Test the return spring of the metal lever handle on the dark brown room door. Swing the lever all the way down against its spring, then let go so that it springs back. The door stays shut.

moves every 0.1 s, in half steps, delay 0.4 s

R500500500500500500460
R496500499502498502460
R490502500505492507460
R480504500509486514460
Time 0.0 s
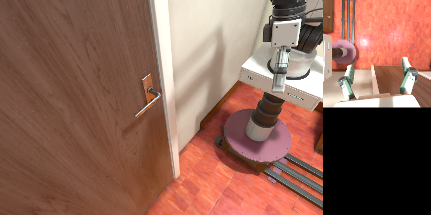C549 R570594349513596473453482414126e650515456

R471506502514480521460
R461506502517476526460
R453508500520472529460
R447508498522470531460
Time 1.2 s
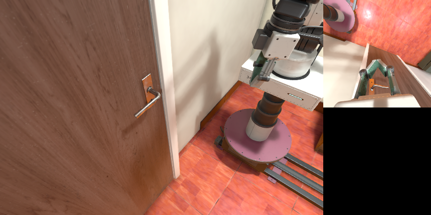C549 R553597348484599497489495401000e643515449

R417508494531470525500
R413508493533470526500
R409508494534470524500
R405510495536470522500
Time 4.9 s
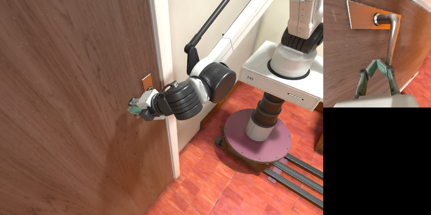C549 R462625355431558544556581482000e591538404

R510558512534480495500
R511554515528484492500
R509544514520488492500
R505536513514492493500
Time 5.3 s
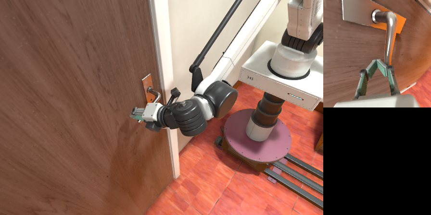C549 R462633355426547547557582507000e589542400

hold
hold
hold
hold
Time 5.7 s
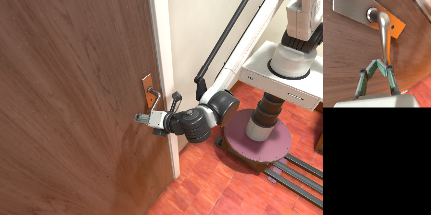C549 R464640357423543548559577524000e587545397

R488524499
R478536489
R466552480
R463564473
R479558465
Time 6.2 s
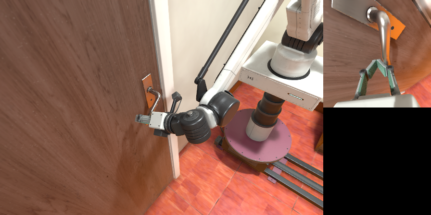C549 R465641357424543548560576527000e587546397

R505546452500500502540
R541524435500500502540
R573500422500500502540
R583490422500498500540
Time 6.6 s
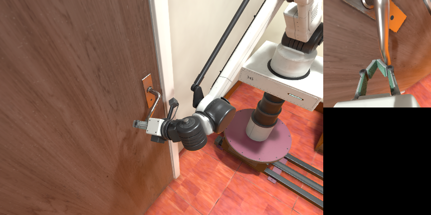C549 R461646353424543548560575527000e583551393

R580486434500500500540
R555488457500500500540
R529494478498500500540
R510498492498500500540
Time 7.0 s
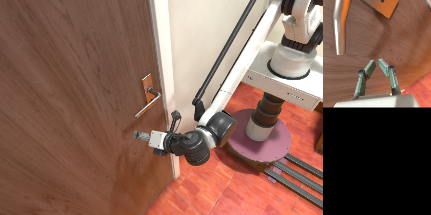C549 R465652344423543548559576527018e583556387

R502500500500500500540
R500500500500500500537
hold
hold
